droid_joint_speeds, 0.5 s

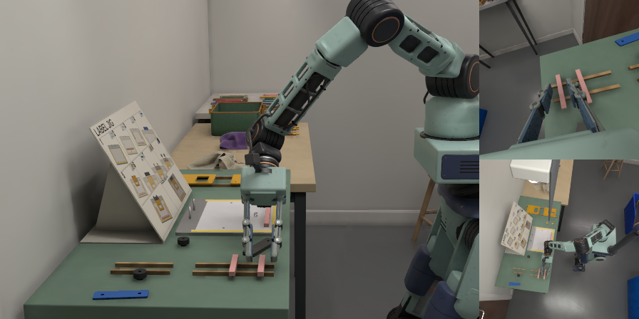R joints -51 62 -39 103 -72 -72 -143, 481 385 43, 1 75 -66, 100 0 1, 36. Torso joints 417. Base. Camera 424 1607 514, 8 -97 -23, -100 -7 -2

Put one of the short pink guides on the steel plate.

[0.01, 0.03, 0.02, -0.02, 0.02, 0.01, -0.01, 0.74, 0.000, 0.000, 0.000, 0.000]
